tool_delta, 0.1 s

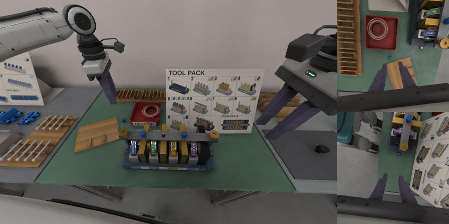R 261 242 177, -1 100 0, 3 0 100, 36. L -233 302 377, 1 100 -1, 19 -1 -98, 36. Base. Head 10 46. Camera 479, 0 72 70, 100 0 0

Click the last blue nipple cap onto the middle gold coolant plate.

R493499498500499500500 L491483544501500494500 B500500500 E500500
